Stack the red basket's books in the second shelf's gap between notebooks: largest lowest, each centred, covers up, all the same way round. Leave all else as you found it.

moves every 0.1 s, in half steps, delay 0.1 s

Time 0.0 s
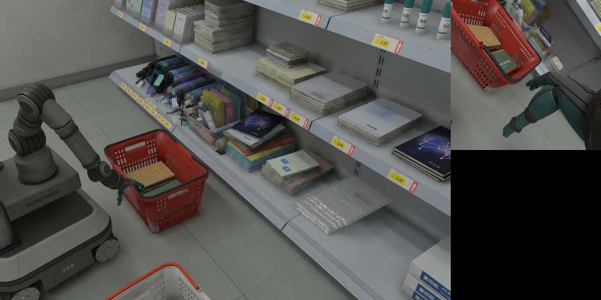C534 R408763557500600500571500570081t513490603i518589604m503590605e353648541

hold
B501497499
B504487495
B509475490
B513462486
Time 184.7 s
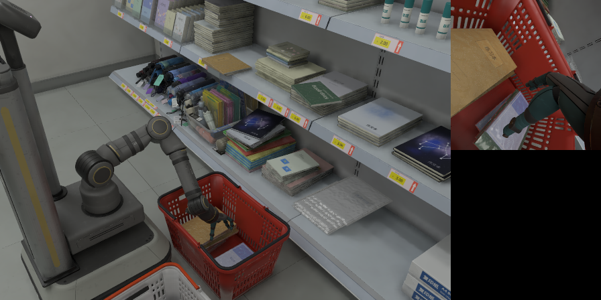C534 R497805549506599490575502567081t512489603i518588605m504590605e440699573

R510560525509512497500
R506532513
hold
hold
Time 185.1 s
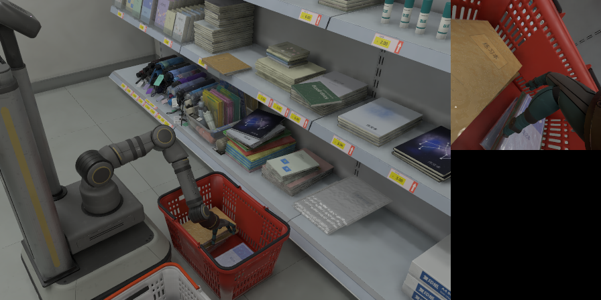C534 R498811551507599492577499564081t512489603i518588605m504590605e442704573

hold
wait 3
Ri499502499m500494500
Ri498501499m500472495
Ri496502499m501453477
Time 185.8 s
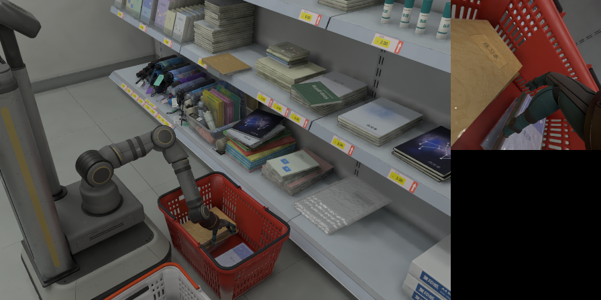C534 R498811551507599492577499564081t512489603i517587605m504579605e442704573

Ri496502499m501457464
Rm503477467
Rm502493482
Rm500498493
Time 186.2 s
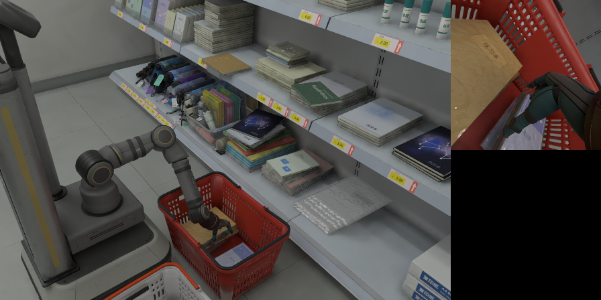C534 R498811551507599492577499564061t512489603i513589604m505537567e442704573

Rm500499495
R500504500m500500496
R500520500499500497500
R501538498498500496500
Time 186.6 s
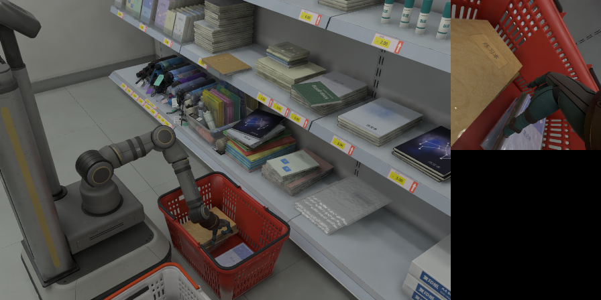C534 R498812551508599492577499564061t512489603i513589604m505537562e442705573

R501558498496500495500
R501568498494500494500
R501570498
R502564497495500497500e500560496
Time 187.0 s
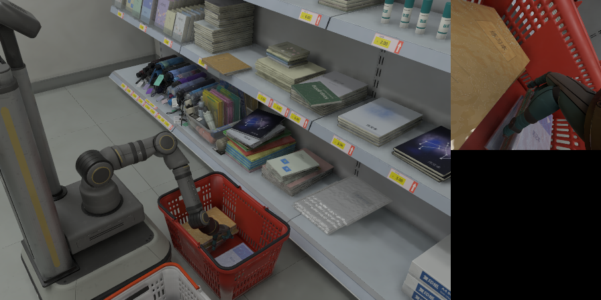C534 R498823551510599490577498564061t512489603i513589604m505537562e443713572

R502558497495500497500
R501552498495500497500
R501550498496500495500
R502546497
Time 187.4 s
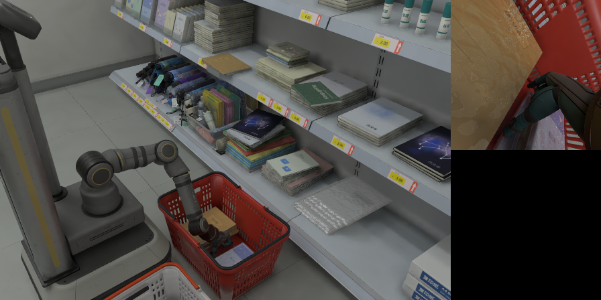C534 R499830551512599488577499564061t512489603i513589604m505537562e443721571

R506534490
R514518483498500499500
R518506476
R522500474
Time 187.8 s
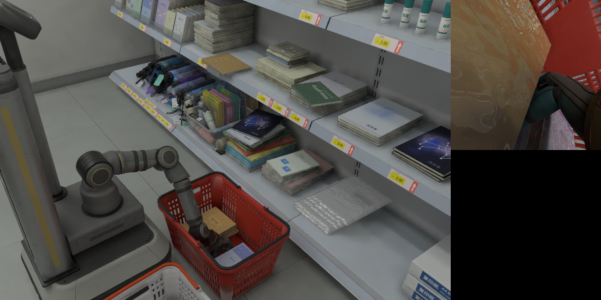C534 R501834548513598487577498564061t512489603i513589604m505537562e443725568

R520500472
R519500474
R513500480
R508498488
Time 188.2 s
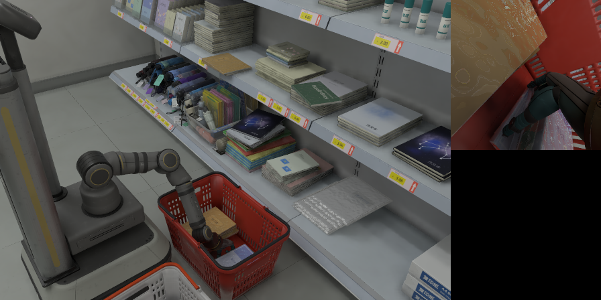C534 R503834545513598486577499564061t513489603i513589604m505537562e445726565

R500484500
R496468507t500501500
R491452513
R489440517e488448533
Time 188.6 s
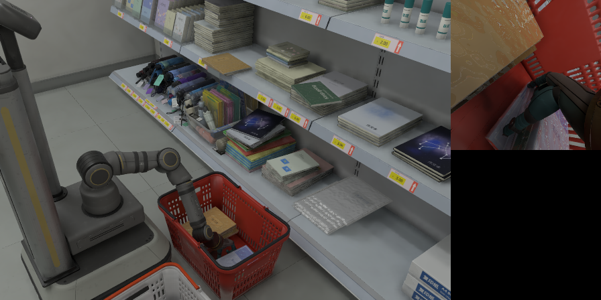C534 R503831545513598486577499564060t513490603i513589604m505537562e445723567

R488426516503500502500e489440531
R488414516
R488406516505500503500
R488402516504500505500
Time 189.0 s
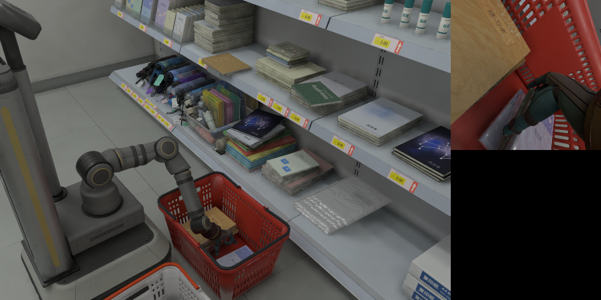C534 R501816548512599488577498564060t513490603i513589604m505537562e443712571

R489412514504500505500
R491428511504500505500
R494454506
Re494480506
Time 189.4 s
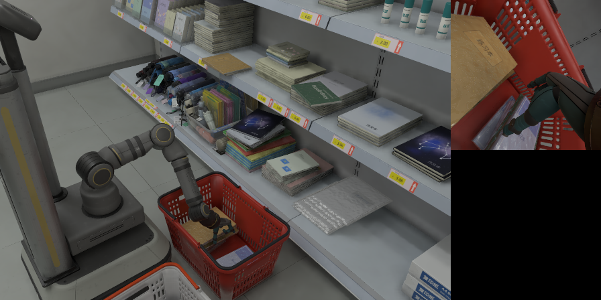C534 R500806549510599490577498564060t513490603i513589604m505537562e441701573

R499492502502500501500
hold
hold
hold
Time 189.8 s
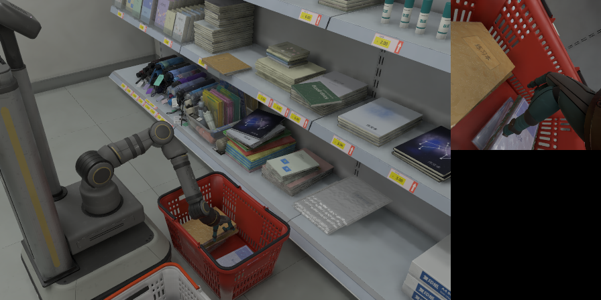C534 R500805550510599491577498564060t513490603i513589604m505537562e441700573

hold
Rt501501501i500502499
Rt517512503i503510496m499501510
Rt539536497i509522488m498519536
Rt545562481i512528480m498561540
Rt528568470i511522481m500586513
